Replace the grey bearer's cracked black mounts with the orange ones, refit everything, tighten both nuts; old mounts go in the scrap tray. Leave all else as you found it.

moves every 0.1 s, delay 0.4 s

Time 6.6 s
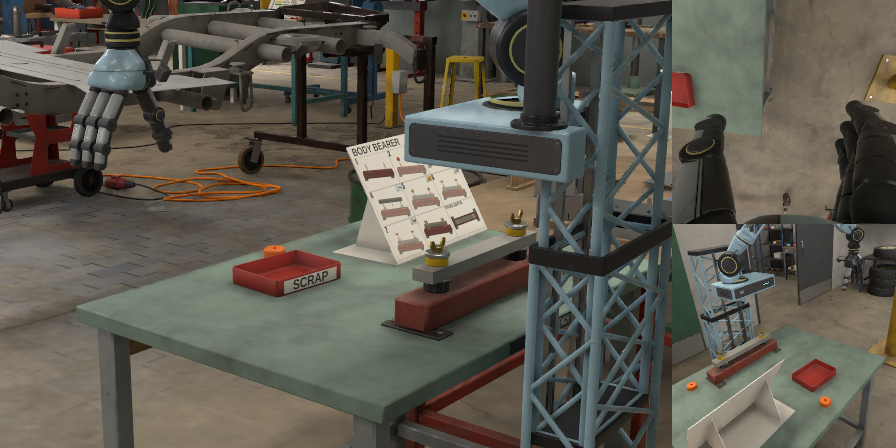C514 R410589724500600500442500419152t500408676i530590678m500590678r470590678e504452739

hold
B496500500
B485500500
B470500500
R503498498 B457500500
B447500500
B441500500
B439500500
B442500500
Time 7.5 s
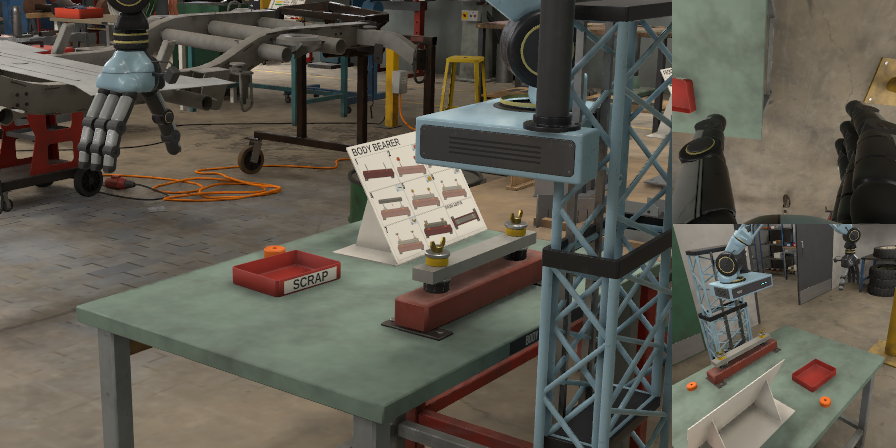C514 R417589719500600500442500419152t500408676i530590678m500590678r470590678e509453735

B448500500
B459500500
B473500500
B488500500
hold
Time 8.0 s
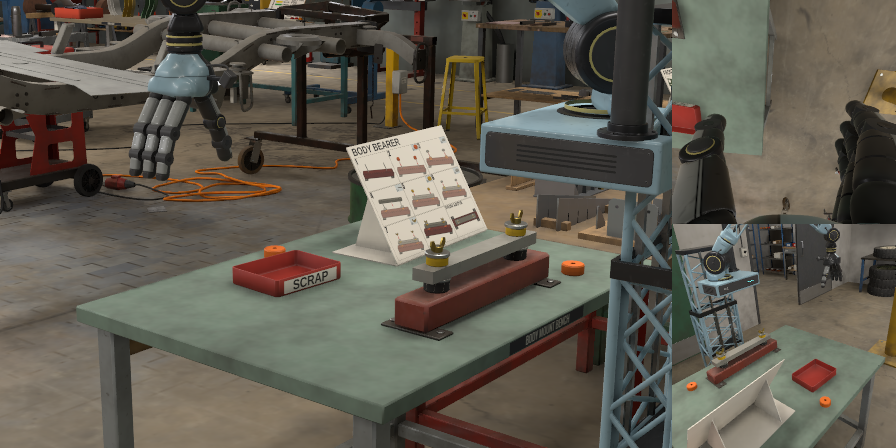C514 R442588701499600500442500419152t500408676i530590678m500590678r470590678e533453718

hold
hold
hold
R509497506500504500500t500503500i500497500m500497500r500497500
R518495513500509500500t500507500i500493500m500493500r500493500
